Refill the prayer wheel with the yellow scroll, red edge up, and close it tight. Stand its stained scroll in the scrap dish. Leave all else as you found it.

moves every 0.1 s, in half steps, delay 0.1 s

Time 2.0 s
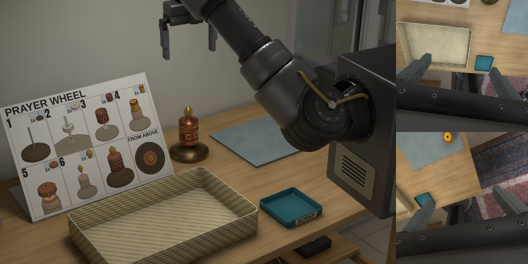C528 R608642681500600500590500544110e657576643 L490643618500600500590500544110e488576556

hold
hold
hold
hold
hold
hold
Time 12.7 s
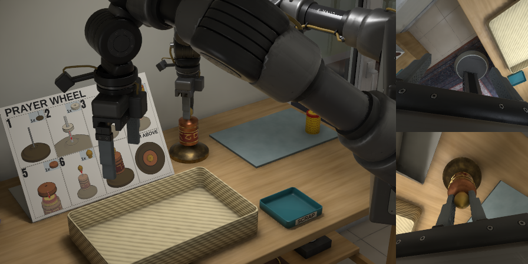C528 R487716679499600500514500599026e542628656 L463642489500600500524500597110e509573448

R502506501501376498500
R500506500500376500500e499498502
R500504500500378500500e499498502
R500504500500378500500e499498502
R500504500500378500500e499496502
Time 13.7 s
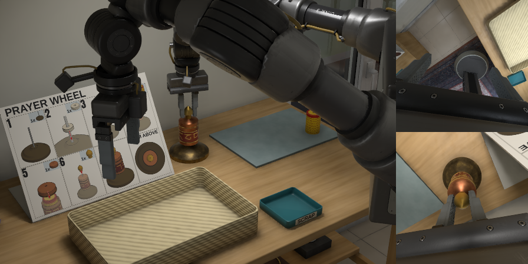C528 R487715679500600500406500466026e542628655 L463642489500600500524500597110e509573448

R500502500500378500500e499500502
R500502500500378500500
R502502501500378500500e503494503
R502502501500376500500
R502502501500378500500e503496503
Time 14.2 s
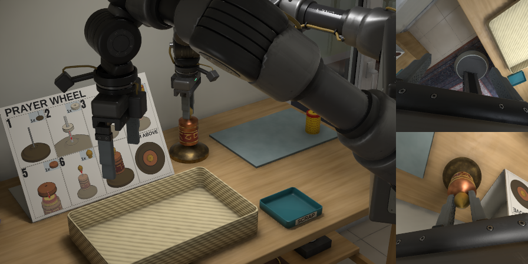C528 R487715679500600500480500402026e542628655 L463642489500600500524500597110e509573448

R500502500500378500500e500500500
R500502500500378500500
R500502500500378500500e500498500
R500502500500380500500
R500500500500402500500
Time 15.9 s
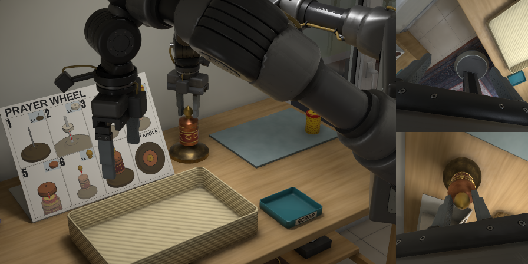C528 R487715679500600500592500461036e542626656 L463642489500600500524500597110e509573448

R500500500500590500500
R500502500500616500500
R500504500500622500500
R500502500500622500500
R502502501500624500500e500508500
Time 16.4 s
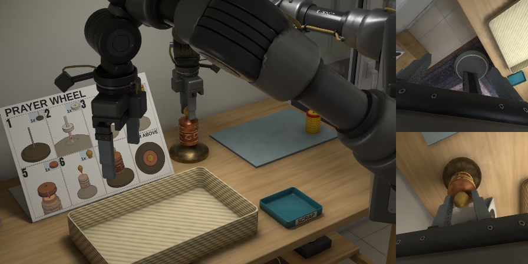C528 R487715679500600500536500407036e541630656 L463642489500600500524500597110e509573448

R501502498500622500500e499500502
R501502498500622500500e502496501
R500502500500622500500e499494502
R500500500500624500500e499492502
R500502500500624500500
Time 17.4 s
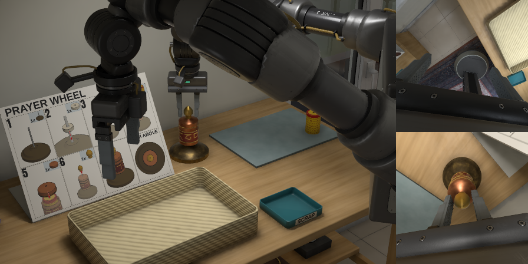C528 R487715679500600500401500513036e541632656 L463642489500600500524500597110e509573448

R501502498500624500500e499496502
R500500500500622500500e500494500 Le503496503
R502504501500622500500e499496502
R500504500500622500500e502496501
R500500500500624500500e499494502
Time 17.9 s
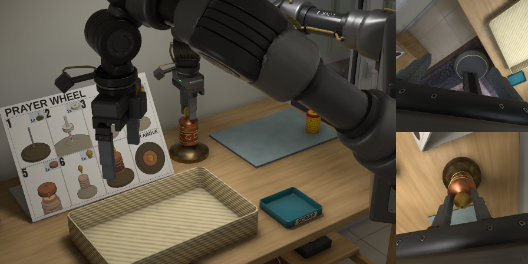C528 R487715679500600500461500592036e541632656 L463642489500600500524500597110e509573447

R501502498500624500500e499496502
R500500500500624500500e501494498
R500502500500624500500e496498499
R500502500500624500500e498494499
R500502500500616500500
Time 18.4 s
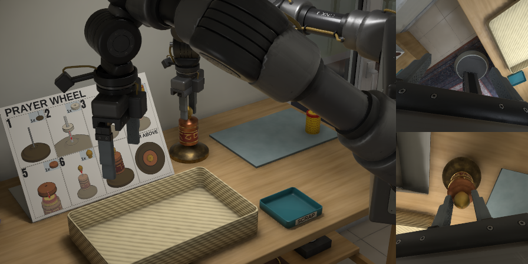C528 R487715679500600500560500580036e541632655 L463642489500600500524500597110e509573448

R502502501500576500500
R502502501500534500500
R500502500
hold
hold
R500502500500500500464
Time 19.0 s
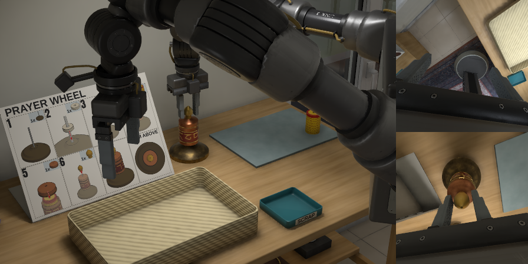C528 R487715679500600500589500546036e541633655 L463642489500600500524500597110e509573448

hold
hold
hold
R500502500500476500500
R500500500500432500500
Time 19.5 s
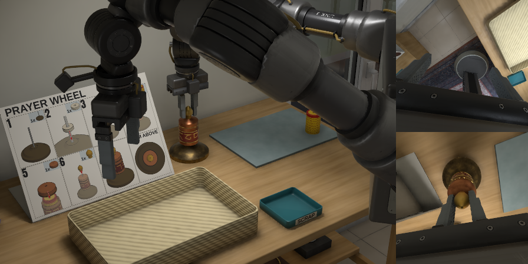C528 R487715679500600500588500547026e541633655 L463642489500600500524500597110e509573448

R500500500500394500500
R500500500500380500500
R500500500500378500500e506470502
R500500500498378499500
R500500500498378499500e499484497
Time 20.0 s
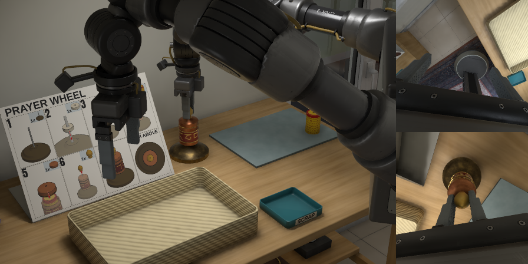C528 R487715679500600500519500598026e542629656 L463642489500600500524500597110e509573448

R500500500500378500500e503494499
R500500500500378500500
R500500500500378500500e500498500
R500500500500378500500
R500500500500378500500e500498500
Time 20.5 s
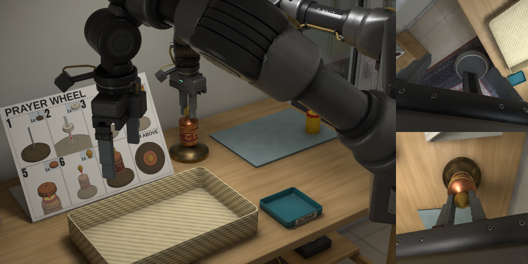C528 R487715679500600500426500568026e542627656 L463642489500600500524500597110e509573448

R501500498500378500500
R501500498500378500500e502494501
R501500498500378500500e501496496
R501500498500376500500
R501500498500378500500e501498498
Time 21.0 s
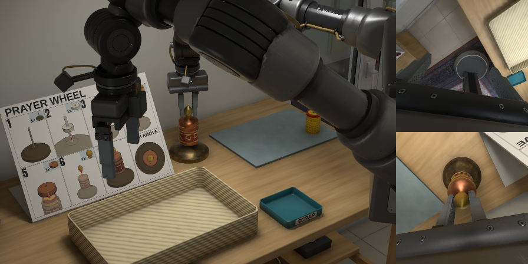C528 R487715679500600500404500472026e542628656 L463642489500600500524500597110e509573448

R503500499500378500500
R503500499500380500500e501498503
R503500499500378500500 Le503496503
R502500501500378500500e501498496
R502500501500378500500e501500496
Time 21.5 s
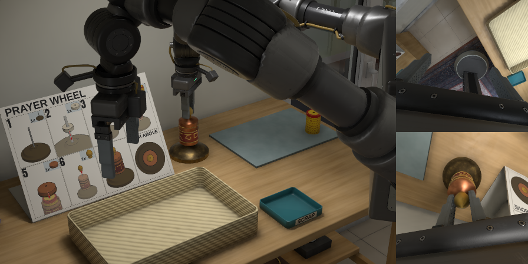C528 R487715679500600500475500403026e542627656 L463642489500600500524500597110e509572447

R502500501500380500500
R500500500500378500500e499490502
R500500500500378500500e499490502
R500500500500378500500e500496500
R502500501500402500500
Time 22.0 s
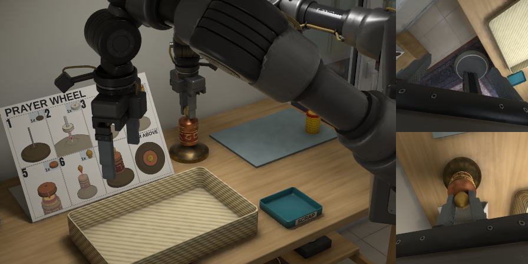C528 R487715679500600500569500428026e542627656 L463642489500600500524500597110e509573448

R502500501500444500500
hold
hold
hold
R502500501500502500514
R502500501500502500510
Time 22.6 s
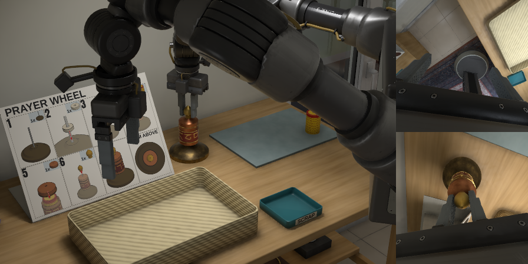C528 R487715679500600500590500456026e542626656 L463642489500600500524500597110e509573448

hold
hold
R501502498500524500500
R498502499500568500500
R498504499500604500500
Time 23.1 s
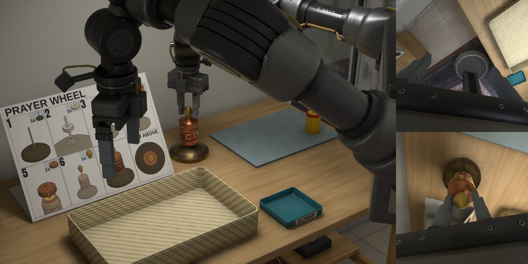C528 R487715679500600500585500447036e542627656 L463642489500600500524500597110e509573448

R500502500500620500500
R501502498500622500500
R500502500500622500500
R500502500500620500500e499504497
R500502500500622500500e499492502
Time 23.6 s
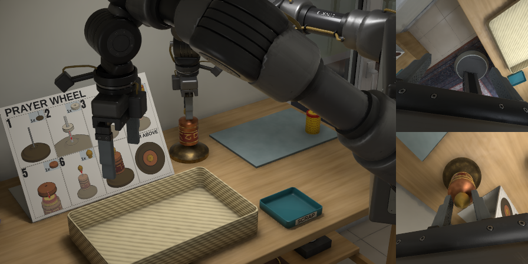C528 R487715679500600500501500400036e541631656 L463642489500600500524500597110e509573448

R500502500500622500500
R501502498500624500500e499494502
R501502498501622498500e500494500
R500500500501622498500e500490500 Le504498506
R500502500500622500500e502494501
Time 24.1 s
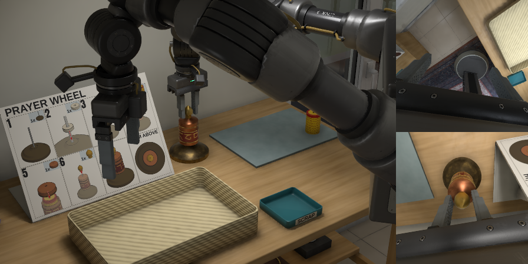C528 R487715679500600500415500448036e541631655 L463642489500600500524500597110e509573448

R499500502500622500500e500490500
R502504501500622500500
R500500500500622500500e499496502
R500502500500622500500
R501502498500622500500e501492503
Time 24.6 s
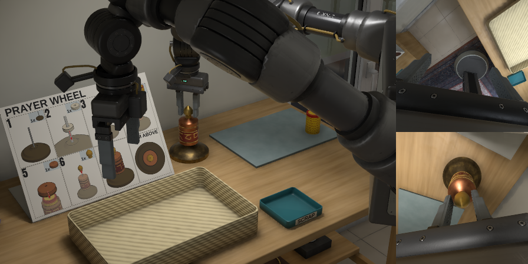C528 R487715679500600500411500546036e541632655 L463642489500600500524500597110e509573448

R501504498500622500500e504496501
R500500500500622500500e503490503
R500502500500622500500e499494502
R500502500500622500500
R500502500500622500500e500496500
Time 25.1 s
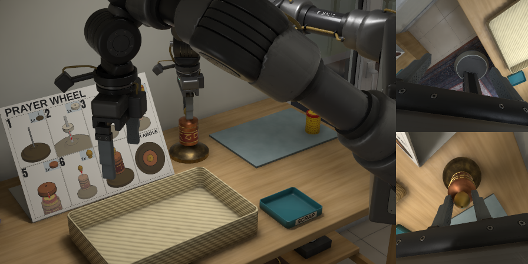C528 R487715679500600500493500600036e542631656 L463642489500600500524500597110e509573448

R500502500500622500500e499492502
R500502500500622500500e502488501
R501502498500624500500
R501500498500598500500
R500502500500554500500
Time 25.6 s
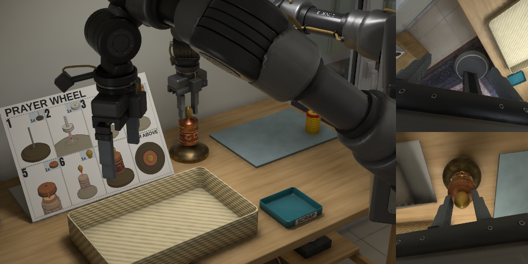C528 R487715679500600500582500557036e541632655 L463642489500600500524500597110e509573448

hold
hold
hold
R502502501500500500464
hold
R500502500
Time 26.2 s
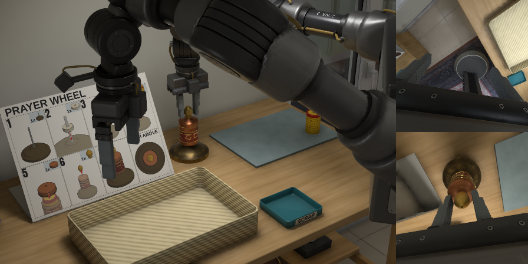C528 R487715679500600500589500545033e541633655 L463642489500600500524500597110e509573448

hold
R500502500500492500500
R500502500500454500500
R500502500500410500500
R500502500500384500500e504472508
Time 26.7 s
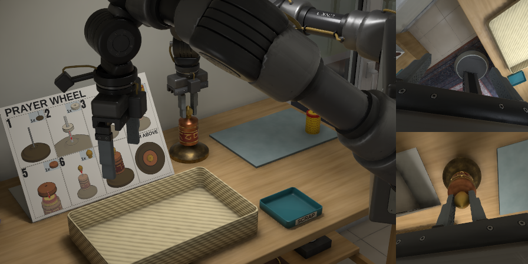C528 R487715679500600500580500561026e541632655 L463642489500600500524500597110e509573448

R500500500500378500500
R500500500500378500500
R500500500500378500500
R500500500500378500500e501488503
R500500500500378500500
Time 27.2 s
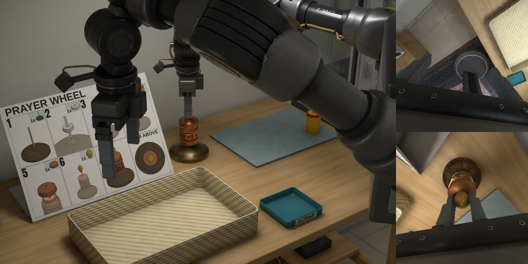C528 R487715679500600500490500600026e542627656 L463642489500600500524500597110e509573448

R500500500500378500500e500496500
R500500500500378500500e499500496
R500500500500378500500
R500500500500376500500e500494500
R500500500500378500500
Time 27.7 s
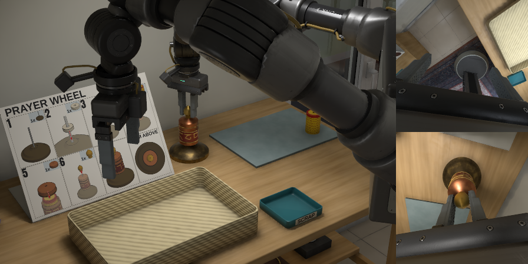C528 R487715679500600500410500543026e542627656 L463642489500600500524500597110e509573448

R500500500500380500500e499496502
R501500498500378500500e500494500
R500500500500378500500e498498499
R500500500500378500500e499496497
R502500501500378500500e501496503
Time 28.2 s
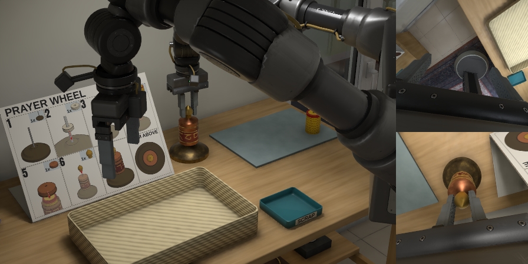C528 R487715679500600500416500445026e542627656 L463642489500600500524500597110e509573448

R502500501500376500500e502496501
R500500500500376500500
R500500500500378500500e499494497
R500500500500378500500e499496502
R500500500500378500500e501498504
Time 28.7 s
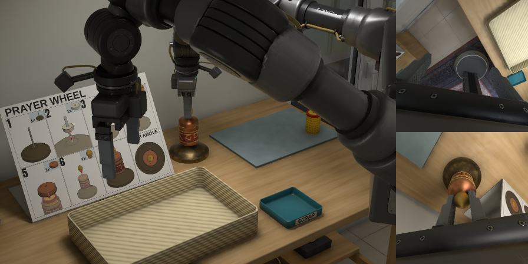C528 R487715679500600500504500400026e542627656 L463642489500600500524500597110e509573448

R500500500500378500500e501494504
R502500501500378500500e503494505
R502500501500386500500
R502500501500424500500
R500500500500466500500
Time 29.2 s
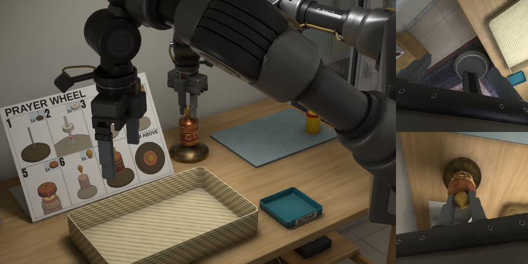C528 R487715679500600500586500448026e542627656 L463642489500600500524500597110e509573448

hold
hold
R500500500500500500515
R502500501500500500510
hold
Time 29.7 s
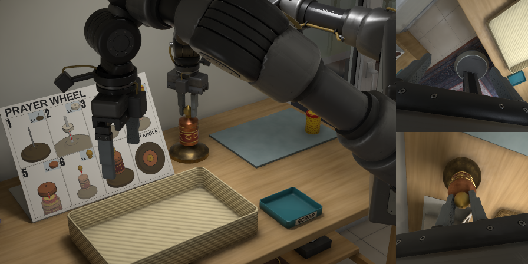C528 R487715679500600500589500455034e542626656 L463642489500600500524500597110e509573448

hold
R500502500500508500500
R498502499500546500500
R499502497500590500500
R501504498500614500500
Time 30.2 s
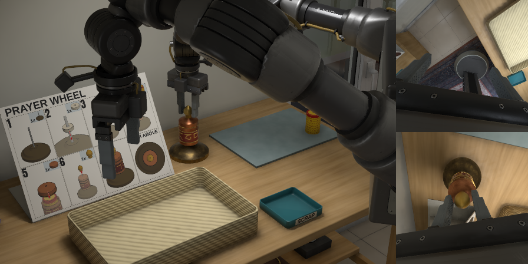C528 R487714679500600500579500439036e542627656 L463642489500600500524500597110e509573448

R502502501500620500500
R502502501500620500500
R500502500500624500500e496506499
R501504498500622500500
R500502500500622500500e500494500
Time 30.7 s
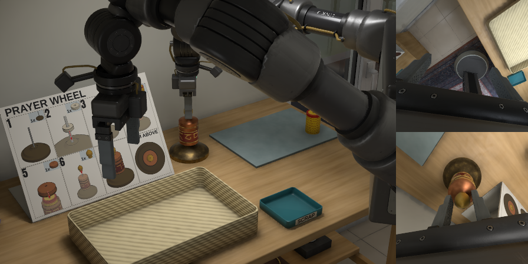C528 R487715679500600500490500401036e542631656 L463642489500600500524500597110e509573448

R500502500500620500500e499494502
R500500500500622500500e499490502
R501502498500622500500e499494502
R500502500500622500500e501492503
R500504500501622498500
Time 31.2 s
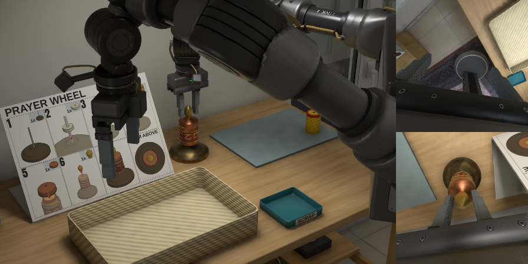C528 R487715679500600500410500457036e541631656 L463642489500600500524500597110e509572447

R500502500500622500500e499496502
R500500500500622500500e501492503
R502502501500622500500e505490504
R501502498500620500500e501496503
R498500499500622500500e497494501
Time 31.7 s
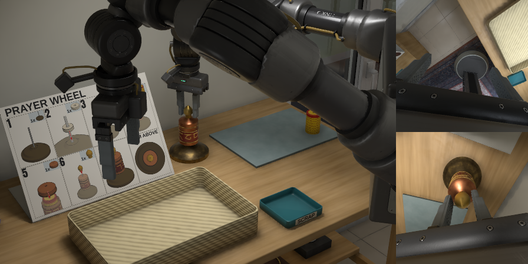C528 R487715679500600500416500555036e541631655 L463642489500600500524500597110e509573448

R500500500500622500500e502492501
R500502500500622500500
R500502500500622500500e503492499
R502502501500622500500
R500502500500622500500e502490501
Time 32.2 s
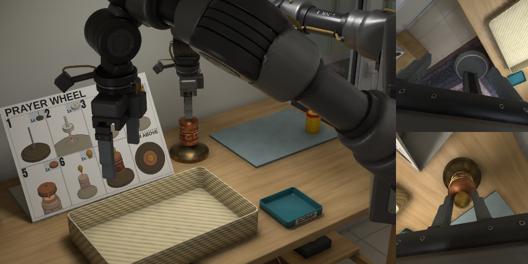C528 R487715679500600500504500600036e541631655 L463642489500600500524500597110e509573448

R500502500500622500500
R501502498500622500500e502496501
R501502498500614500500
R500502500500576500500
R500502500500534500500
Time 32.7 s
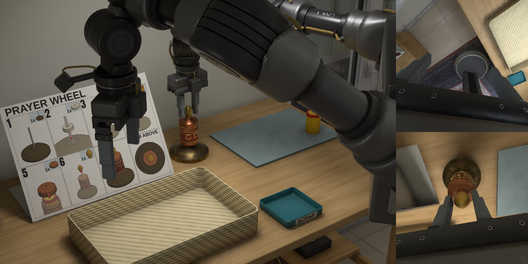C528 R487715679500600500585500552036e541632655 L463642489500600500524500597110e509573448

hold
hold
hold
R500502500500500500464
hold
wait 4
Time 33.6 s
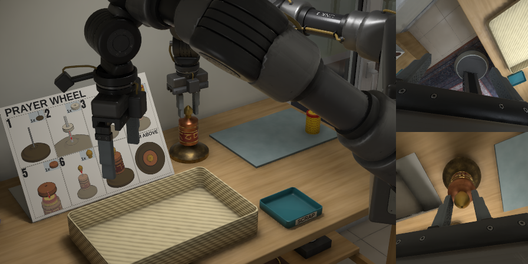C528 R487715679500600500589500546036e541633655 L463642489500600500524500597110e509573448

hold
hold
R500502500500476500500
R500502500500432500500
R500500500500396500500e507470504
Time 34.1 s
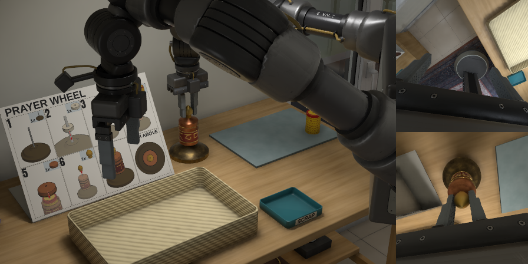C528 R487715679500600500584500554026e541632655 L463642489500600500524500597110e509573448

R500500500500380500500
R500500500500378500500
R500500500500378500500
R500500500498378499500e497488501
R500500500498378499500
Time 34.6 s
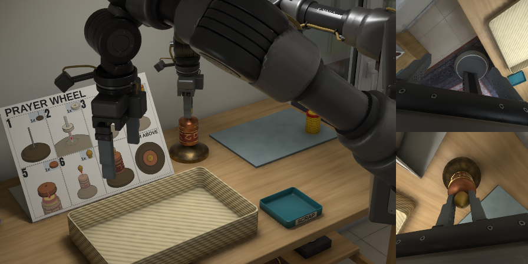C528 R487715679500600500500500600026e542627656 L463642489500600500524500597110e509573448

R500500500500378500500e501498498
R500500500500378500500
R500500500500378500500e501500498
R501500498500378500500
R501500498500378500500e502500501
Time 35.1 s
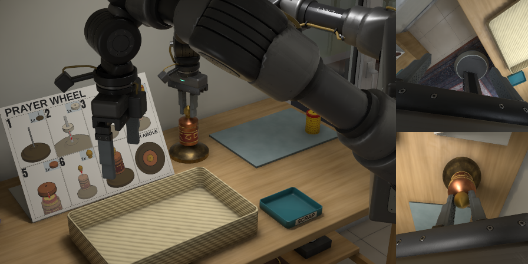C528 R487715679500600500414500551026e542627656 L463642489500600500524500597110e509573448

R501500498500378500500
R501500498500378500500e501496496
R501500498500378500500e501498498
R501500498500378500500
R501500498500376500500e501494498
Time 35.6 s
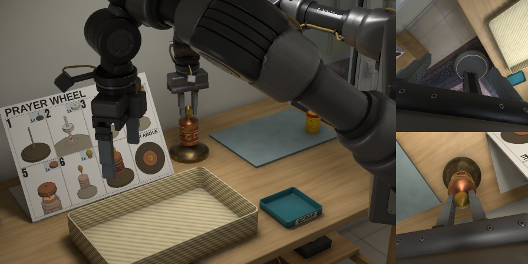C528 R487715679500600500411500454026e542627656 L463642489500600500524500597110e509573448

R503500499500376500500
R503500499500378500500e499496497
R503500499500378500500e499498497 Le505498504
R503500499500378500500e502502501
R503500499500378500500 Le508506509
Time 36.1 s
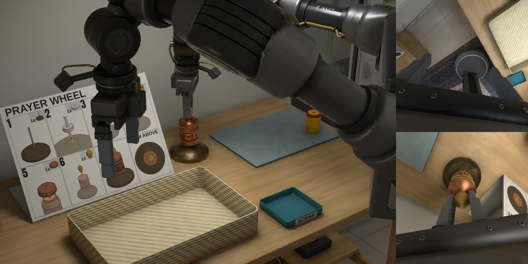C528 R487715679500600500494500400026e542627656 L463642489500600500524500597110e508572447

R502500501500378500500e502496501
R502500501500378500500
R502500501500378500500e502490501
R502500501500402500500
R502500501500446500500
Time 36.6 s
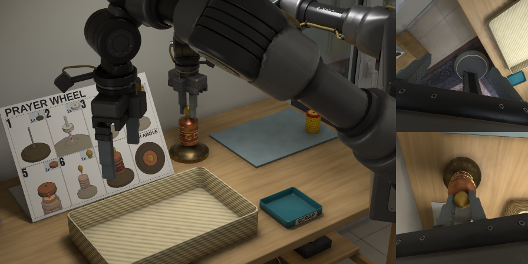C528 R487714679500600500582500443026e542627656 L463642489500600500524500597110e509572447

hold
hold
hold
R502500501500500500514
R502500501500500500510
hold
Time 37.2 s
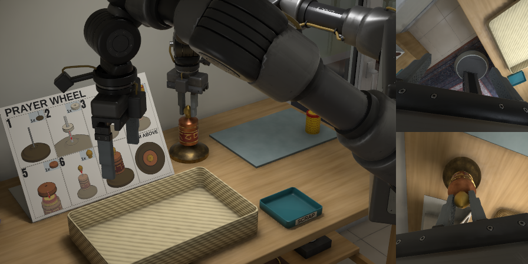C528 R487714679500600500590500456026e542626656 L463642489500600500524500597110e509573448

hold
hold
hold
R498502499500526500500
R498502499500570500500
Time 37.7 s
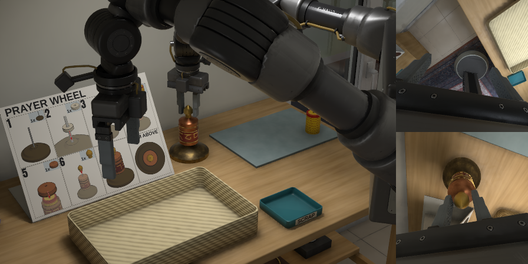C528 R487714679500600500589500455036e542626656 L463642489500600500524500597110e509573448

R499502497500606500500
R500502500500620500500
R502502501500620500500
R502502501500622500500
R501502498501622498500e495498496
